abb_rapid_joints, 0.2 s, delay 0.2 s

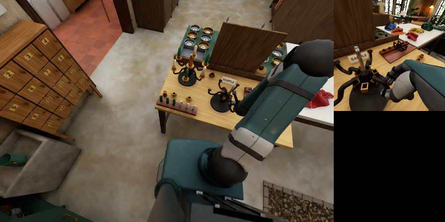R joints 26 44 132 -34 56, 495 -170 118, 43 35 -83, 36 -91 -19, 21, tips 15 29 124, 24 65 125, 7 65 125. Torso joints 736. Base. Camera 0 184 886, 43 8 -90, 17 -98 0
MoveAbsJ [25.8,44.1,131.7,-34.4,56.1], vmax, fine, tool0;
g_MoveTo 21.2;
Set_thumb [15.4,28.6,124.3];
Set_index [23.8,64.6,125.2];
Set_middle [6.7,64.9,125.2];
Set_torso [735.5];
Set_base [0.0,0.0,0.0];

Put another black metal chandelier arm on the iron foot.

MoveAbsJ [27.0,43.8,118.5,1.5,46.7], vmax, fine, tool0;
Set_thumb [15.2,28.4,124.3];
Set_index [23.6,65.2,125.2];
Set_middle [6.7,65.2,125.3];
Set_base [-0.1,0.0,0.0];
